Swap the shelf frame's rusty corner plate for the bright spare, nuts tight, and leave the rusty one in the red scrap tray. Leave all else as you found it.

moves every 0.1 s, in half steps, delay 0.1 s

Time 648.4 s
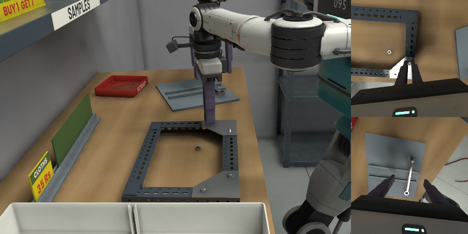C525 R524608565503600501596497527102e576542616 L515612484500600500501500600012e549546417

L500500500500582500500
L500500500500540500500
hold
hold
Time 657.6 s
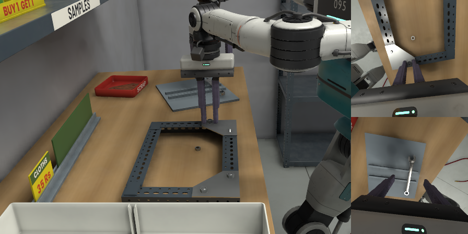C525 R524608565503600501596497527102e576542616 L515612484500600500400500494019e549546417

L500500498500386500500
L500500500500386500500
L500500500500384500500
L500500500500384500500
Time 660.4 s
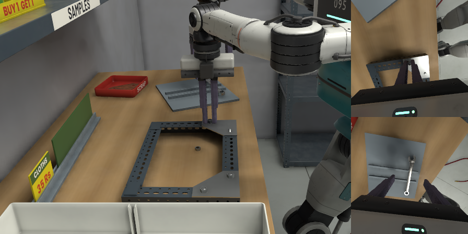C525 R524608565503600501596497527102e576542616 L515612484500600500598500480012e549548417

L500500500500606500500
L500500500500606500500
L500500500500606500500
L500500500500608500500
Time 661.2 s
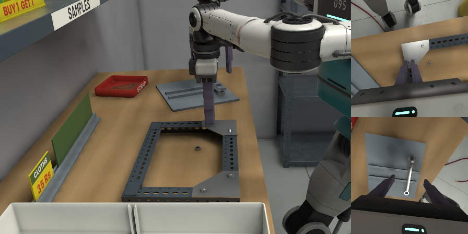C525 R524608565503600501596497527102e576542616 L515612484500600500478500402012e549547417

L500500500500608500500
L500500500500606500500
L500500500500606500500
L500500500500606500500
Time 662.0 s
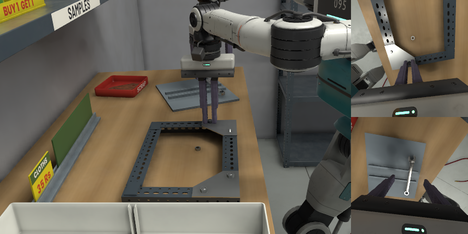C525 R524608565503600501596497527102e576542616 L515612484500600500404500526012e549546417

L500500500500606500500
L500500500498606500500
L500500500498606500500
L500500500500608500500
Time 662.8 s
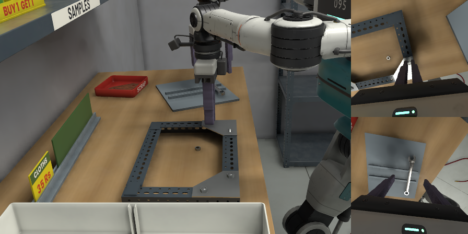C525 R524608565503600501596497527102e576542616 L515612484500600500530500595012e549546417

L500500500500522500500
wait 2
L500500500500500500510
L500500500500500500507
hold
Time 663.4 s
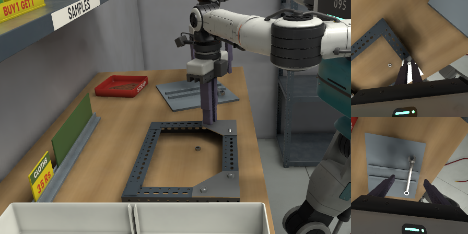C525 R524608565503600501596497527102e576542616 L515612484500600500555500584012e549546417

hold
hold
hold
L500500500500474500500
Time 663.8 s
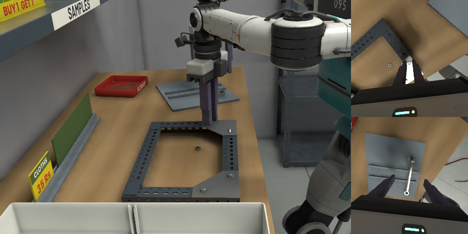C525 R524608565503600501596497527102e576542616 L515612484500600500555500584019e549546417

L500500500500428500500
L500500500500396500500
L500500500500386500500
L500500500500384500500
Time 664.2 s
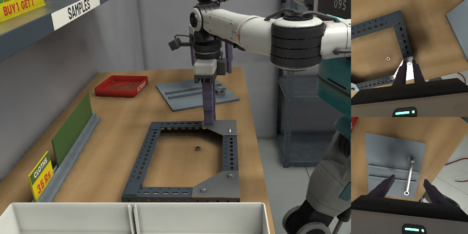C525 R524608565503600501596497527102e576542616 L515612484500600500512500599019e549546417

L500500500500384500500
L500500500500384500500
L500500500500384500500e502510498
L500500500500384500500
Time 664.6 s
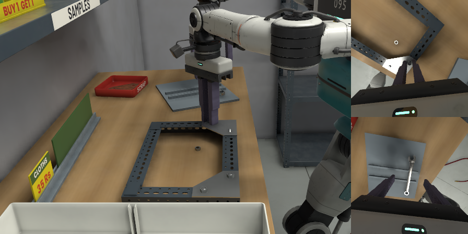C525 R524608565503600501596497527102e576542616 L515612484500600500432500573019e549546417

L500502500500384500500
L500502500500386500500
L500500500500386500500
L500500500500384502500
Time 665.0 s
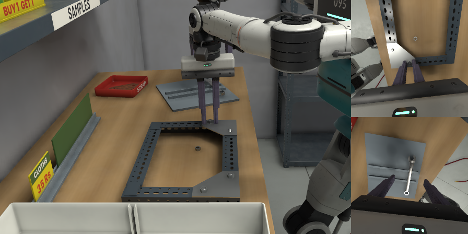C525 R524608565503600501596497527102e576542616 L515613484500600500400500495019e549547418

L500500500500384502500
L500500500500384500500
L500500500502384500500
L500500500500384500500
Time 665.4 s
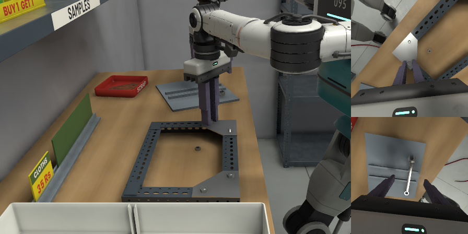C525 R524608565503600501596497527102e576542616 L515612484500600500440500420019e549547417

L500498500500384500500
L500498500500384500500
L500500500500384502500
L500502500500384500500
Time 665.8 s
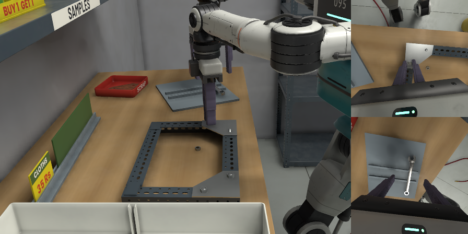C525 R524608565503600501596497527102e576542616 L515612484500600500523500403019e549548417

L500500500500384500500
L500500500500384500500
L500500500500386500500
L500500500500412500500
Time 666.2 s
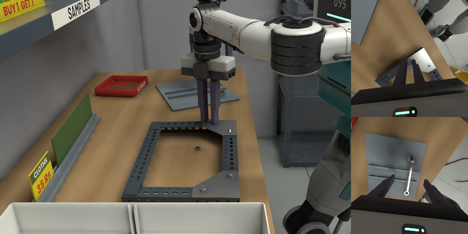C525 R524608565503600501596497527102e576542616 L515612484500600500589500455019e549548417

L500500500500456500500
hold
hold
L500500500500502500481
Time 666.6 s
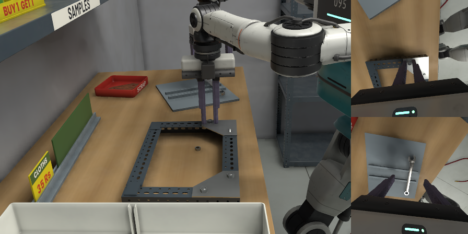C525 R524608565503600501596497527102e576542616 L515612484500600500600500494019e550549417

hold
hold
hold
hold
hold
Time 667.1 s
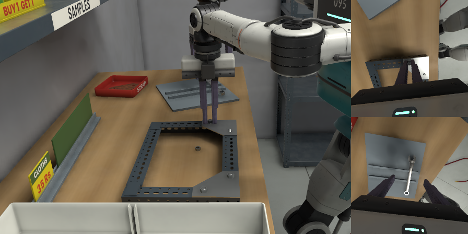C525 R524608565503600501596497527102e576542616 L515612484500600500600500494012e550549417

L500500500500506500500
L500500500500544500500
L500500500498584500500
L500500500498600500500
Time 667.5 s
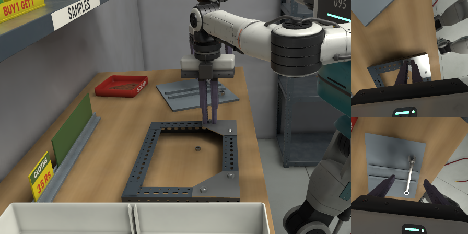C525 R524608565503600501596497527102e576542616 L515612484500600500596500471012e550548417

L500500500500604500500
L500500500500606498500
L500500500500606500500
L500500500500606500500
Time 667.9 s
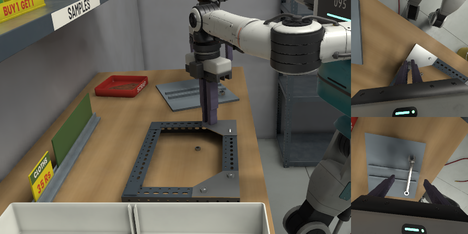C525 R524608565503600501596497527102e576542616 L515612484500600500547500412012e549548417

L500500500500604500500
L500500500500604500500
L500500500500606500500
L500500500500606500500
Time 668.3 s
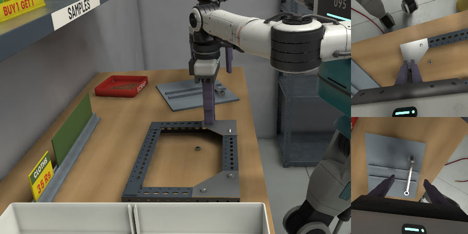C525 R524608565503600501596497527102e576542616 L515612484500600500471500404012e549547417

L500500500500606500500
L500500500500606500500
L500500500500604500500
L500500500500604500500
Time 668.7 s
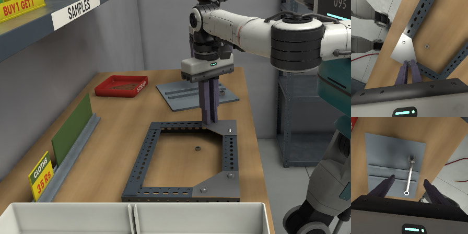C525 R524608565503600501596497527102e576542616 L515613484500600500411500454012e549547417

L500500500500606500500
L500500500500606500500
L500500500498604500500
L500500500498604500500
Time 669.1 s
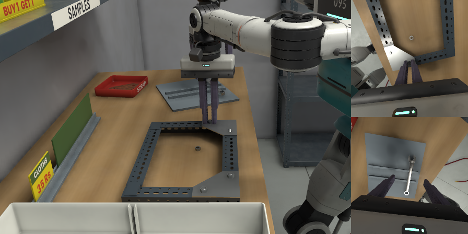C525 R524608565503600501596497527102e576542616 L515613484500600500409500540012e549546417

L500500500500606500500
L500500500500606500500
L500500500500606500500
L500500500500606500500
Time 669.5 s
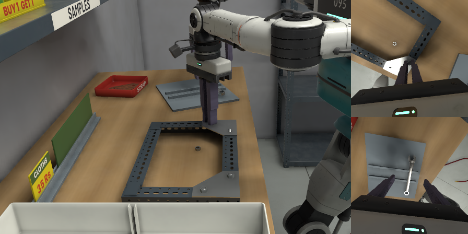C525 R524608565503600501596497527102e576542616 L515613484500600500456500590012e549546417

L500500500500604500500
L500500500500604500500
L500500500498598500500
L500500500498562500500
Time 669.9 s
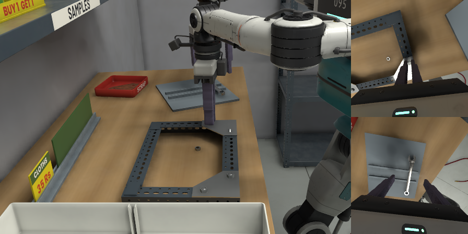C525 R524608565503600501596497527102e576542616 L515613484500600500532500595012e549546417

L500500500500524500500
hold
hold
L500500500500500500514
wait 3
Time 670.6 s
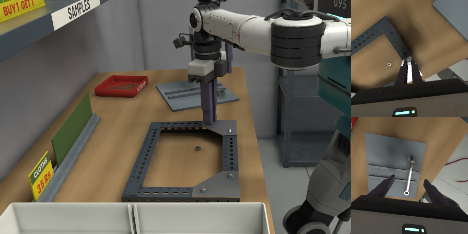C525 R524608565503600501596497527102e576542616 L515613484500600500549500587012e549546417

hold
hold
L500498500
L500486500
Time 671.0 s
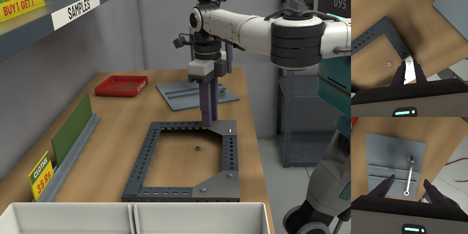C525 R524608565503600501596497527102e576542616 L515613484500600500549500587026e549545417

L500476498500498500500
L497482492500480500500
L492494485500458500500
L487500474500434500500
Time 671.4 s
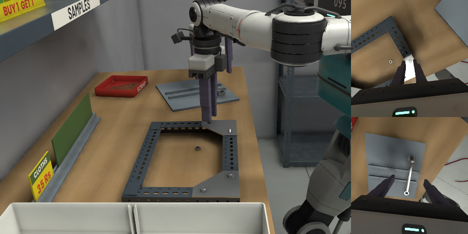C525 R524608565503600501596497527102e576542616 L514609483500600500539500592026e549544416

L484500466500414500500
L482500464500404500500e502510478
L482500464500404500500e505508476
L482502464500404500500
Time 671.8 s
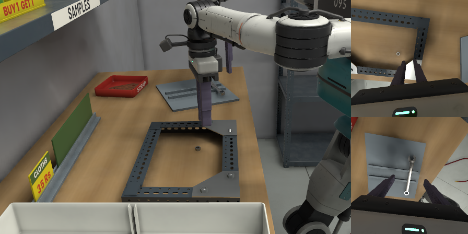C525 R524608565503600501596497527102e576542616 L510609475500600500467500595026e550545411

L482500466500404500500
L484500466500404500500
L484502466500408500500
L487510472500428500500
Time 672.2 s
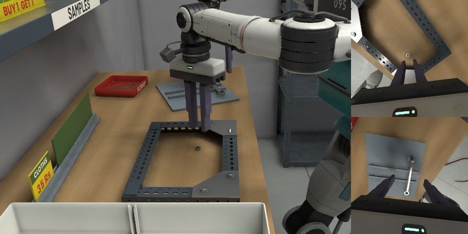C525 R524608565503600501596497527102e576542616 L507609467500600500413500550026e551545407

L492516483500454500500
L495512491500478500500
hold
hold
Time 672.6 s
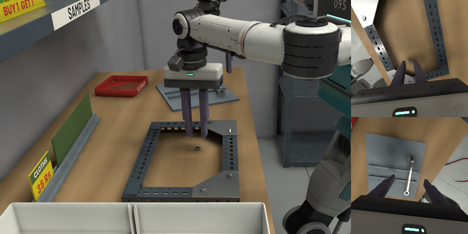C525 R524608565503600501596497527102e576542616 L505612465500600500405500530026e552546405

hold
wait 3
L500530502500498500500
L502558502
L502552500500498500500
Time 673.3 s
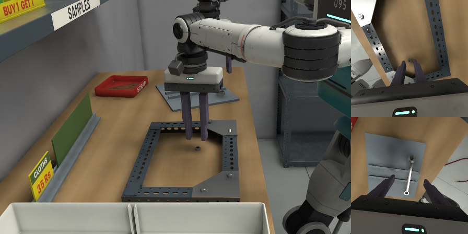C525 R524608565503600501596497527102e576542616 L505616465500600500404500529026e551547406

L500528500
L500512500
L500504500
hold
